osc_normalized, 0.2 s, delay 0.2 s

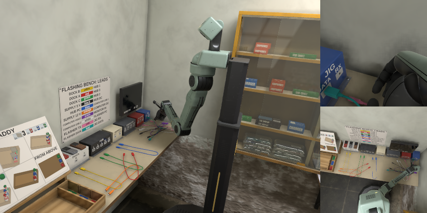R 532 -492 32, 50 2 -87, -7 -100 -7, 3, tips 22 40 129, 24 72 130, 8 52 89, -14 49 80. Base. Camera -184 1369 817, 33 -89 -31, -93 -37 7

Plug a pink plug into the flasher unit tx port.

[0.055, -0.036, -0.054, 0.002, -0.001, -0.009, 0.95, 0.000, 0.000, 0.000, 0.000, 0.000, 0.000, 0.000, 0.000, 0.000, 0.000, 0.000, 0.000, 0.000, 0.000, 0.000]
